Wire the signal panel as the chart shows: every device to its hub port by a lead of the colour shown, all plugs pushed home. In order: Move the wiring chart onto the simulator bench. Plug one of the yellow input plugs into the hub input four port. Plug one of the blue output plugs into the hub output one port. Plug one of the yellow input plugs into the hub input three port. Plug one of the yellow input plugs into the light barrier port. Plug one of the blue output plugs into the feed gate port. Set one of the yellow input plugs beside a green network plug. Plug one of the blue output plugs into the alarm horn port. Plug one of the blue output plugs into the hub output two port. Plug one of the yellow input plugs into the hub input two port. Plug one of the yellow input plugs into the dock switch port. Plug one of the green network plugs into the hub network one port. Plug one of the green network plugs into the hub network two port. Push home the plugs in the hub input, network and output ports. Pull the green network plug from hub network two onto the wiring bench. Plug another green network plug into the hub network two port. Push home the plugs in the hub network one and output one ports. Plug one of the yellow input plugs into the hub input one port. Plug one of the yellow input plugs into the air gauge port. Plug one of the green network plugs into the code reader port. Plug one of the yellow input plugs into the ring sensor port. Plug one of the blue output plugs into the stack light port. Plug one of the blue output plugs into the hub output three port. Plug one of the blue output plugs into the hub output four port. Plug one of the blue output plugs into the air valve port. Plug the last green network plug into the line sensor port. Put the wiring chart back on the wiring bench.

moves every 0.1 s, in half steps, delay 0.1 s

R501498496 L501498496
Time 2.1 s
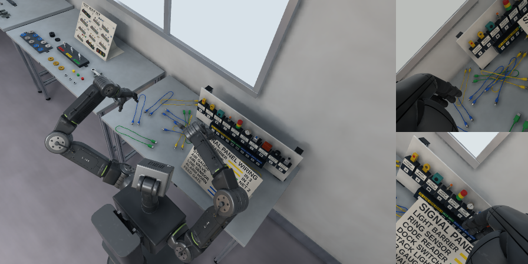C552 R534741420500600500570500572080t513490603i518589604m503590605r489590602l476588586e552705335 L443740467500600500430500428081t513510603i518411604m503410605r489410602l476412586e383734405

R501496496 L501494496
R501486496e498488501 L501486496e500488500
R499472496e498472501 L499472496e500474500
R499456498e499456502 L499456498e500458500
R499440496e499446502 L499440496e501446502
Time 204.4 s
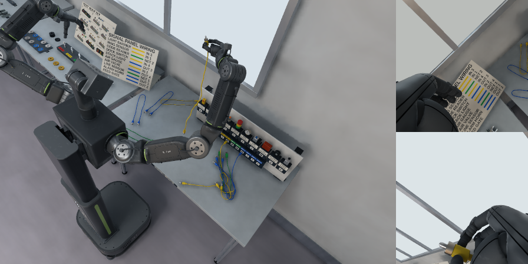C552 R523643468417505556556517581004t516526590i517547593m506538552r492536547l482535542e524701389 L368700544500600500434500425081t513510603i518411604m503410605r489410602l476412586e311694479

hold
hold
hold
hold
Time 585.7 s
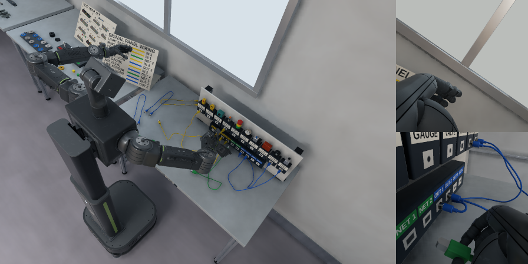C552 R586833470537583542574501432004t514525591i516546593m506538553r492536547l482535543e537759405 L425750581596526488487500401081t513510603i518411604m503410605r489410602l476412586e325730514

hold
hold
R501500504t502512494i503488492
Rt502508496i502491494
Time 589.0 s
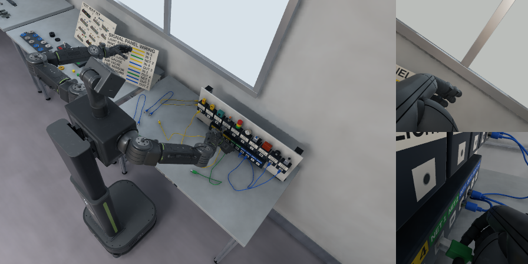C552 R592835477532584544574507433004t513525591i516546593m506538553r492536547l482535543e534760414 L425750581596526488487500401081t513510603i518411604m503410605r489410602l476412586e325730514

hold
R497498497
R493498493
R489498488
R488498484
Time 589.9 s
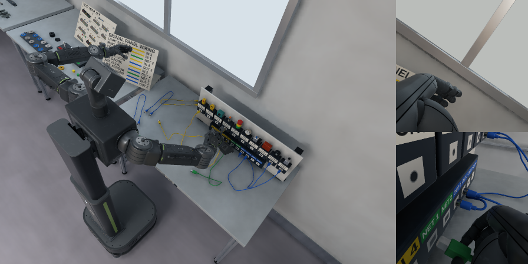C552 R590835475532584544574507433004t514525591i515546593m506538553r492536547l482535543e535760411 L425750581596526488487500401081t513510603i518411604m503410605r489410602l476412586e325730514

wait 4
R500500497
R499500496
hold
hold
hold
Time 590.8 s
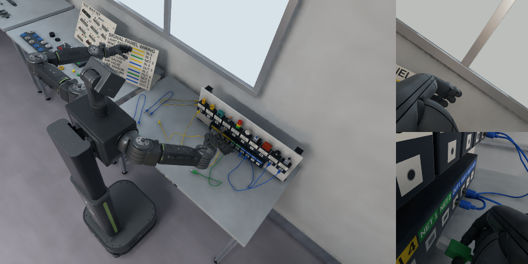C552 R590835475532584544574507433004t514525591i515546593m506538553r492536547l482535543e535760411 L425750581596526487487500401081t513510603i518411604m503410605r489410602l476412586e325730514

R503504500501500499500
R507506505504500496500
R510506508
R511504509
R510502508
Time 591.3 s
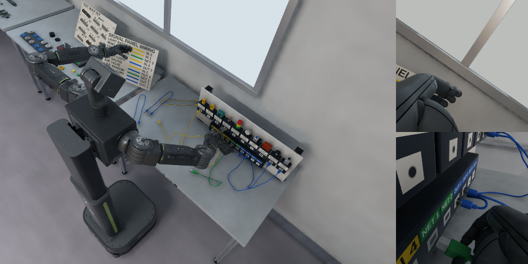C552 R591836476533583545574507433004t514525591i515546593m506538553r492536547l482535543e535761412 L425750581596526488487500401081t513510603i518411604m503410605r489410602l476412586e325730514

R510500508
hold
hold
hold
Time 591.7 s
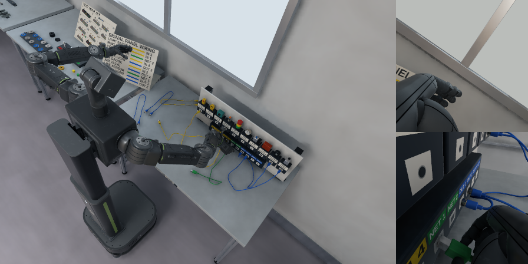C552 R592836477533583545574507433004t514525591i515546593m506538553r492536547l482535543e534761414 L425750581596526487487500401081t513510603i518411604m503410605r489410602l476412586e325730514

R500498500
Rt500506497i502491494
Rt500508497i502490494
Rt501509496i503488493
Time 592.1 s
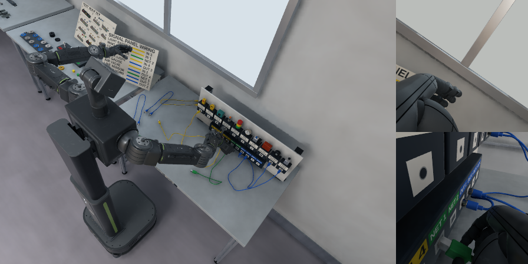C552 R593836477533583545574507433004t513525591i515546593m506538553r492536547l482535543e534761414 L425750581596526488487500401081t513510603i518411604m503410605r489410602l476412586e325730514

R499492499t501510495i502487492m500500499
R499488499t502511495
R499482499i503486491
R499480501
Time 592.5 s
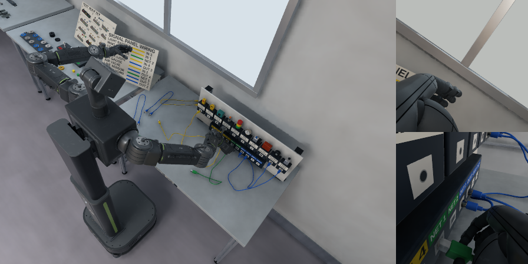C552 R592835477533583545574507433003t512526591i516546593m506538553r492536547l482535543e534761413 L425750581596526487487500401081t513510603i518411604m503410605r489410602l476412586e325730514

hold
hold
R500494503
hold
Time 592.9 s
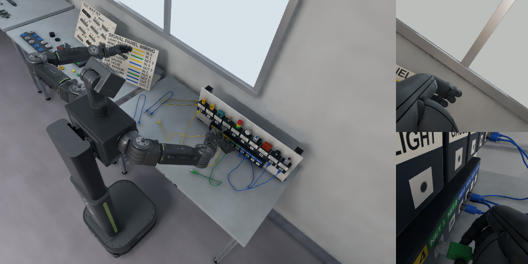C552 R592834477533583545574507433003t511526591i515546593m506538552r492536547l482535543e535760413 L425750581596526487487500401081t513510603i518411604m503410605r489410602l476412586e325730514

hold
Rt505512495i503487492
R498496504t505517491i504482487m500500501
R495496507t506521487i505479483
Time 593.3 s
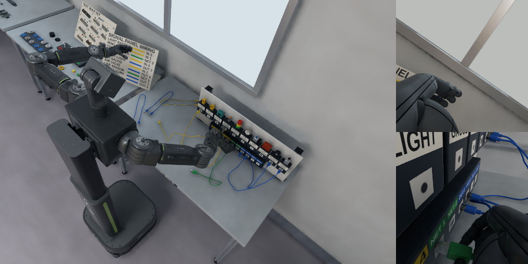C552 R592834477533583545574507433003t511526591i515546593m506538552r492536547l482535543e535760413 L425750581596526488487500401081t513510603i518411604m503410605r489410602l476412586e325730514

R495496510
R498496510t505522487i505478482
R502496511m500500499
R504496513
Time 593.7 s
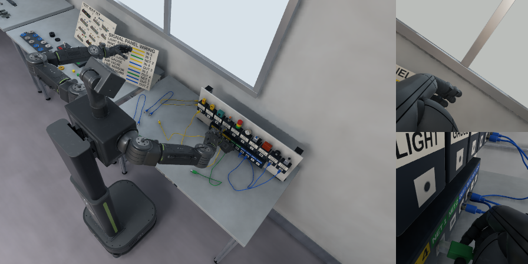C552 R592833478533583545573507433003t511526591i515546593m506538553r492536547l482535543e535760413 L425750581596526488487500401081t513510603i518411604m503410605r489410602l476412586e325730514

R505498514
R506498516
R508498517
R509498519
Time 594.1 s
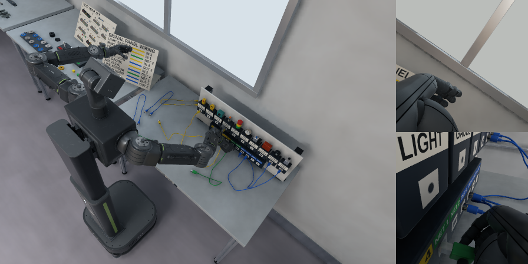C552 R592833478533583545573507432002t508527590i516546593m506538552r492536547l482535543e534760414 L425750581596526487487500401081t513510603i518411604m503410605r489410602l476412586e325730514

R510496520e496496525
R510496523
R509496525
R507496523
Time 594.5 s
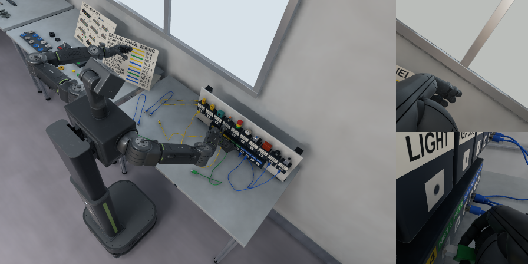C552 R593834479533583545573507432001t505528590i516546592m506538552r492536547l482535543e534760416 L425750581596526488487500401081t513510603i518411604m503410605r489410602l476412586e325730514

R505494520
hold
Ri503484488
R498500504
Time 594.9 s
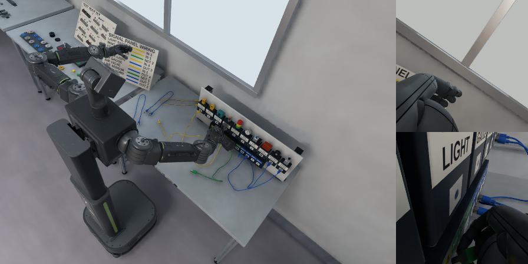C552 R595833482533583545574507433000t501529589i517540589m506538552r492536547l482535543e533760418 L425750581596526488487500401081t513510603i518411604m503410605r489410602l476412586e325730514

hold
hold
Rt517519488i503486490
hold
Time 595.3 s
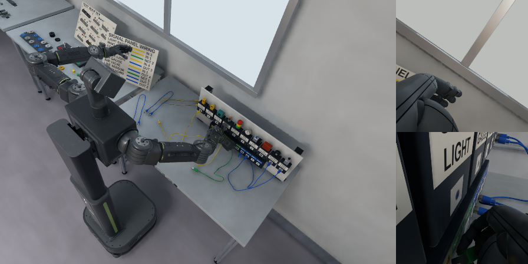C552 R595833482533583545574507433000t501529589i517540590m506538552r492536547l482535543e533760419 L425750581596526488487500401081t513510603i518411604m503410605r489410602l476412586e325730514

hold
R499500499
hold
R497498497
R496498496t510511495i501493495
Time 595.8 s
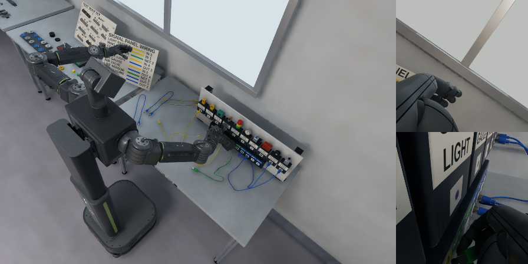C552 R594833482533583545574507433000t501529589i517540590m506538552r492536547l482535543e533760418 L425750581596526488487500401081t513510603i518411604m503410605r489410602l476412586e325730514

Rt500500499i500499500
Rt500499500i500501500
Rt501498500
Rt501498499i500501499
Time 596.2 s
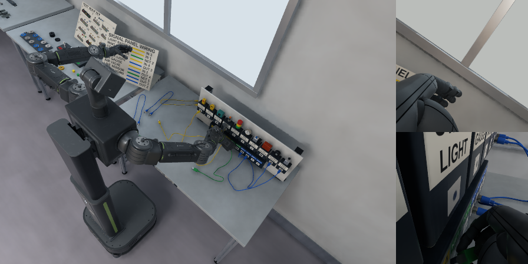C552 R594833482533583545574507433000t500528590i517543591m506538552r492536547l482535543e534760418 L425750581596526488487500401081t513510603i518411604m503410605r489410602l476412586e325730514

Rt501497499i500501499
Rt506491501i499511500m500499504r500498502l500499501
Rt510489502i498515500m500498506r500498503l500498505
Rt511489502i497515500m500499507r500498505l500499504
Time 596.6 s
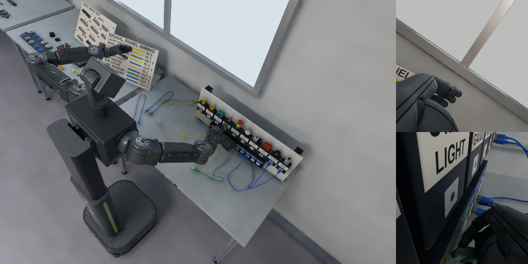C552 R594832481533583545574507433004t502526588i516549591m506537554r492535548l482534544e534760417 L425750581596526487487500401081t513510603i518411604m503410605r489410602l476412586e325730514

Rt511490502i499505501m500500505
Rt512491501i500499501m500501504l500500501
Rt510494501r500500502l500500501
Rt506498500i500498500l500500501
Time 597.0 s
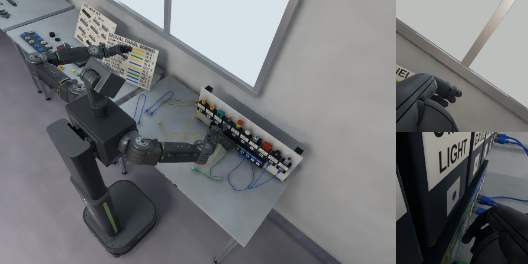C552 R594833482533583545574507433018t517516590i514557592m506537561r492534552l482533547e534760418 L425750581596526488487500401081t513510603i518411604m503410605r489410602l476412586e325730514

Rt504500501r500500502l500500501
Rt503500500r500500502l500500501
Rt501502500
Rt500502500l501499502
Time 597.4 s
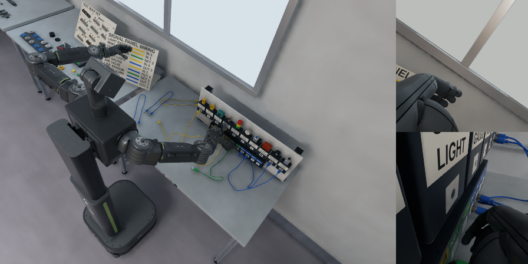C552 R594833482533583545574507433018t518516590i514556592m506537562r492534555l481533549e534760418 L425750581596526488487500401081t513510603i518411604m503410605r489410602l476412586e325730514

Rt500503500
R503500497t499502500
Rt499502500
Rt498505501i501495500
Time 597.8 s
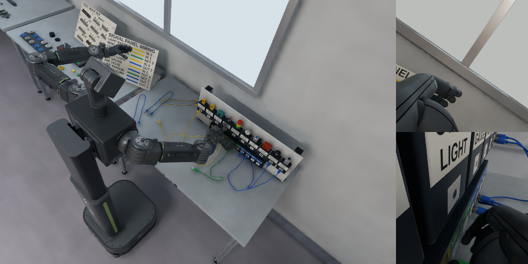C552 R594833482533583545574507433015t517519590i514556592m506537562r492534555l482532550e534760418 L425750581596526488487500401081t513510603i518411604m503410605r489410602l476412586e325730514

R497500497t498505501
Ri501495500
R495498497t498504500i500495500
R496498496t498500500i499504500
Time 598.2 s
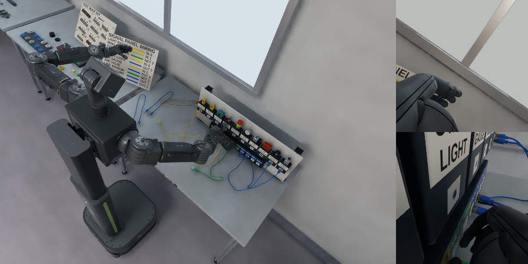C552 R594832482533583545574507433008t516523591i515551592m506537562r492534555l482532550e534760418 L425750581596526487487500401081t513510603i518411604m503410605r489410602l476412586e325730514

hold
Rt498499500
hold
Rt498499499
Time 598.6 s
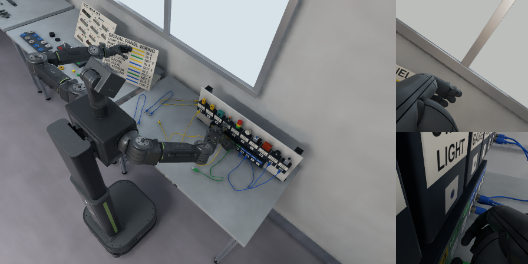C552 R593832482533583545574507433010t514523591i514555592m506537562r492534555l482532550e534760417 L425750581596526487487500401081t513510603i518411604m503410605r489410602l476412586e325730514

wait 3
Rt500499501
Rt500500501
Rt501501501
hold
hold
R499498499
hold
hold
R500498497
R499496496
R496480490t500500499
R488462481t500497500i500503500
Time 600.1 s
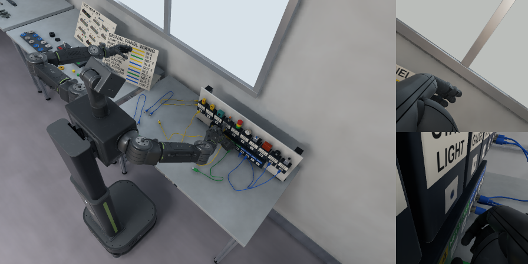C552 R593832482533583545574507433010t515524591i514555592m506537562r492534555l482532550e534760417 L425750581596526487487500401081t513510603i518411604m503410605r489410602l476412586e325730514

R471452459
R454452439
R446460433e522466413
R451470439e515472430
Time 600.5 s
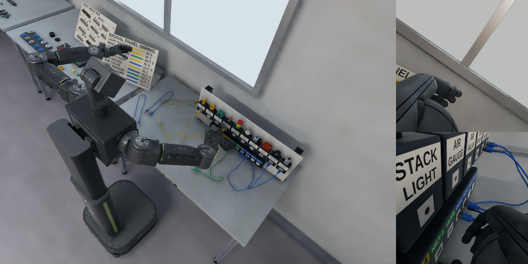C552 R589826476533583545574507433014t514521591i514558592m506537562r492534555l482532550e537756409 L425750581596526487487500401081t513510603i518411604m503410605r489410602l476412586e325730514

R465482458
hold
hold
hold
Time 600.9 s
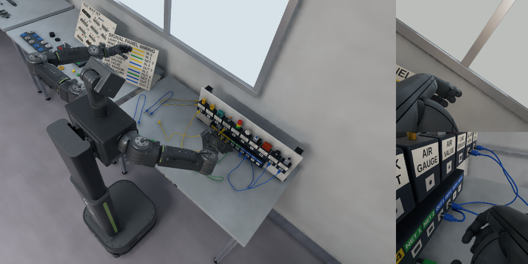C552 R584823470533583545574507433014t515521591i514558592m506537562r492534555l482532550e539753400 L425750581596526488487500401081t513510603i518411604m503410605r489410602l476412586e325730514

hold
hold
R501502504511500512500t500503500i500497500
R504508510522500521500t500505498i500495498l500500499
R505512514531500531500t500502500i500498500
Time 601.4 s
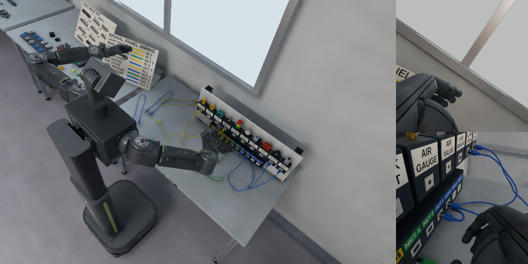C552 R583823470532583546574508433013t515521591i514558592m506537562r492534555l482532550e539752400 L425750581596526487487500401081t513510603i518411604m503410605r489410602l476412586e325730514

R506514516534500534500t500505498i501495498
R508514517536500537500t501511495i502489495m500500497r500500498l500501498
R508516517536500537500t500499500i500498500m499500500r499500500l500500501
R508514517536500537500i499505502r500500501l500500501
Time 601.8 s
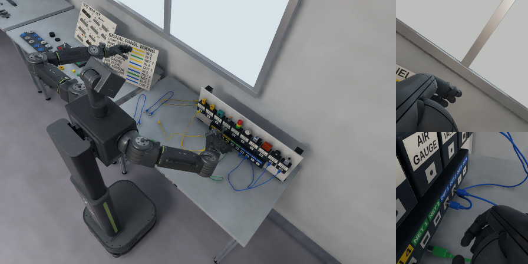C552 R584825473519579559570531436002t515528588i515550589m506537561r492534555l482533549e539753397 L425750581596526487487500401081t513510603i518411604m503410605r489410602l476412586e325730514

R506516519536500537500m500500502
R506514519536500537500e497508500
R506516519538500536500t500499501e497510503
R506516519538500536500
